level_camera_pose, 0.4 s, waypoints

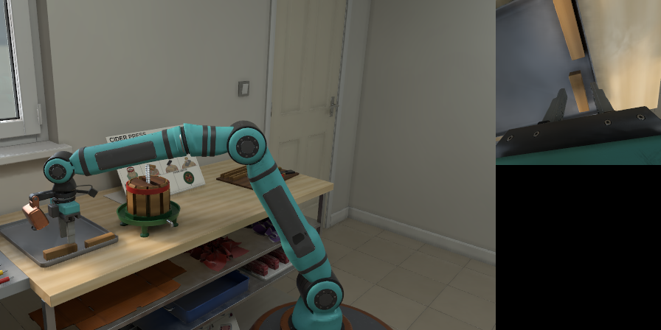R -535 611 1228, 0 100 0, 70 0 -72, 45. Base. Camera 671, 1 28 96, 100 -4 0
R366653557500600500570500428045 B500500500

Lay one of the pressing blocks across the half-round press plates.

R366661557
